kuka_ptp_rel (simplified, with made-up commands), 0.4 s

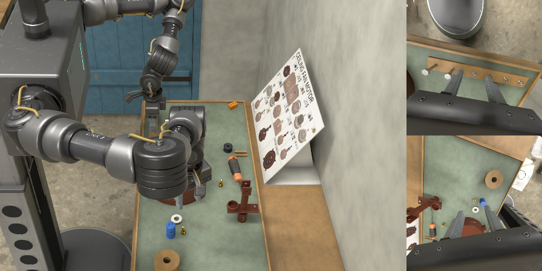R joints 109 38 -115 125 -70 4 55, 435 -254 209, 0 0 -100, -86 -50 0, 46. L joints 83 31 -123 133 -66 -28 8, 320 232 50, 0 0 -100, 0 100 0, 50. Torso joints 815. Base. Camera 405 -1148 1294, 5 73 -69, 100 -4 4

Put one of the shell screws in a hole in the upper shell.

L: PTP_REL {A1 -1.23, A2 -0.18, A3 -0.25, A4 -1.02, A5 0.26, A6 -1.23, A7 -0.05}
L: GRIP(39.8)
